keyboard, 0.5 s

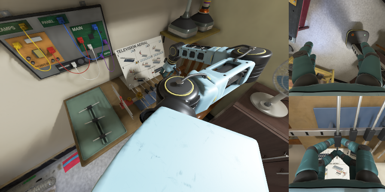R 152 493 574, -12 98 17, -82 0 -58, 9, tips 19 -10 129, 19 15 130, -19 5 131, -19 -4 131. L -410 303 -374, 0 100 0, 41 0 91, 112, tips 19 66 131, 19 -66 131, -19 -66 131, -19 66 131. Base. Head -66 52. Camera 1416, 0 79 62, 100 0 0

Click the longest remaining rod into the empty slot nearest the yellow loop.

R> d1 f11 k1 q1 j1 x9
